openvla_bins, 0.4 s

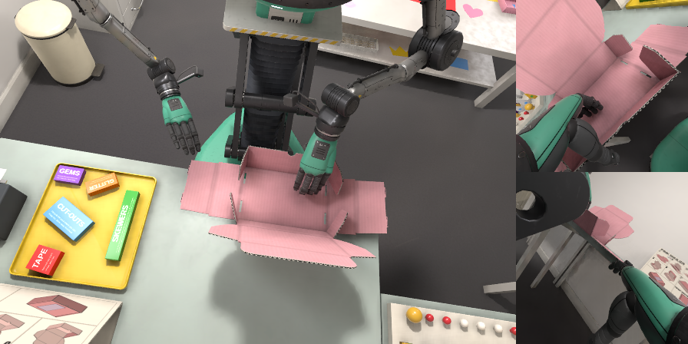R -203 -92 953, 12 81 58, 39 50 -78, 96, tips 16 -36 106, 21 129 107, 4 130 108, -12 131 104, -31 125 83. L 119 -4 825, -5 31 95, 30 -90 31, 86, tips 15 4 125, 21 -97 126, 4 -97 125, -13 -97 122, -28 -97 106. Base. Camera 1524, 10 -42 -90

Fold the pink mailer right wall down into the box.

132 134 127 128 129 128 255 128 128 128 128 128 128 128 128 128 128 128 128 128 128 128 130 138 137 128 128 128 226 128 128 128 128 128 128 128 128 128 128 128 128 128 128 128 128 128 128
